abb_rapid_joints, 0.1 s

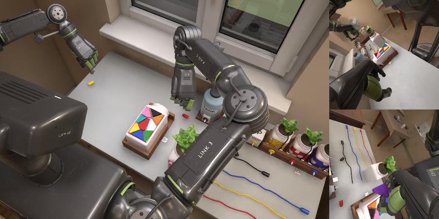R joints 109 20 -110 79 -53 106 19, 446 -115 285, 3 19 -98, -83 -54 -13, 16, tips 17 24 106, 17 67 108, 6 44 68, -10 41 61, -21 40 55. L joints 93 63 -98 87 128 -79 -84, 443 302 224, 0 0 -100, 21 98 0, 22, tips 15 -21 124, 15 -73 126, 6 -44 74, -9 -40 66, -21 -39 59. Torso joints 443. Base. Camera -13 -288 1032, 45 24 -86, 46 -89 0
T_ROB_R: MoveAbsJ [109.0,20.0,-110.2,79.3,-52.6,105.6,19.4], vmax, fine, tool0;
T_ROB_R: g_MoveTo 16.0;
T_ROB_R: Set_thumb [16.7,24.4,105.9];
T_ROB_R: Set_index [17.2,67.2,107.5];
T_ROB_R: Set_middle [6.4,43.5,68.3];
T_ROB_R: Set_ring [-9.9,40.8,61.0];
T_ROB_R: Set_little [-21.4,40.3,54.8];
T_ROB_L: MoveAbsJ [92.9,63.5,-97.8,86.6,128.2,-79.2,-84.4], vmax, fine, tool0;
T_ROB_L: g_MoveTo 22.2;
T_ROB_L: Set_thumb [15.5,-20.9,124.5];
T_ROB_L: Set_index [15.2,-72.5,125.6];
T_ROB_L: Set_middle [5.9,-43.7,74.4];
T_ROB_L: Set_ring [-9.5,-39.9,66.4];
T_ROB_L: Set_little [-21.4,-39.2,59.3];
Set_torso [443.3];
Set_base [0.0,0.0,0.0];

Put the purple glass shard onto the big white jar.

T_ROB_R: MoveAbsJ [110.0,14.8,-112.6,83.4,-55.6,102.7,6.4], vmax, fine, tool0;
T_ROB_R: g_MoveTo 14.5;
T_ROB_R: Set_thumb [16.6,25.2,105.4];
T_ROB_R: Set_index [17.2,64.8,106.7];
T_ROB_R: Set_middle [6.3,43.5,68.2];
T_ROB_R: Set_ring [-10.1,40.1,61.5];
T_ROB_R: Set_little [-21.1,40.3,54.7];
T_ROB_L: MoveAbsJ [92.9,63.4,-97.8,86.5,128.2,-79.1,-84.4], vmax, fine, tool0;
T_ROB_L: g_MoveTo 22.5;
T_ROB_L: Set_thumb [15.4,-21.0,124.5];
T_ROB_L: Set_index [15.0,-72.4,125.5];
T_ROB_L: Set_middle [5.8,-43.8,74.6];
T_ROB_L: Set_ring [-9.5,-40.0,66.5];
T_ROB_L: Set_little [-21.3,-39.3,59.4];
Set_base [0.1,0.0,0.0];
